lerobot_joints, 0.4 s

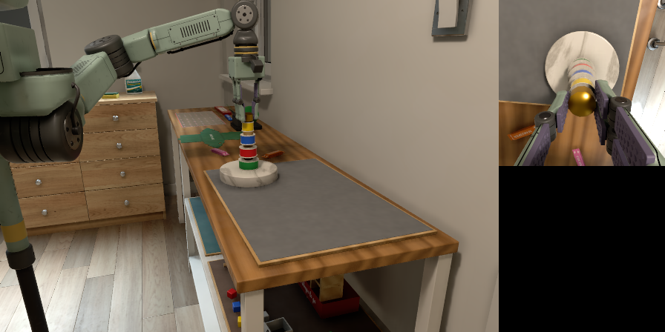R joints -76 107 75 92 72 103 65, 680 230 195, 0 0 -100, -100 -7 0, 29. Torso joints 583. Base. Camera 382 -722 369, 29 91 -31, 95 -31 -2
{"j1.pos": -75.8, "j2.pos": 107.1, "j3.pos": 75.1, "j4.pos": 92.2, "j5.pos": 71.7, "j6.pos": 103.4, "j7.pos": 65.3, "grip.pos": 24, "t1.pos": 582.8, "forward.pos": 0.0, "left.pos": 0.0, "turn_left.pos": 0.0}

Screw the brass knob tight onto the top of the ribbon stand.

{"j1.pos": -75.6, "j2.pos": 105.9, "j3.pos": 73.8, "j4.pos": 92.3, "j5.pos": 73.0, "j6.pos": 104.8, "j7.pos": 90.9, "grip.pos": 20, "t1.pos": 582.2, "forward.pos": 0.0, "left.pos": 0.0, "turn_left.pos": 0.0}
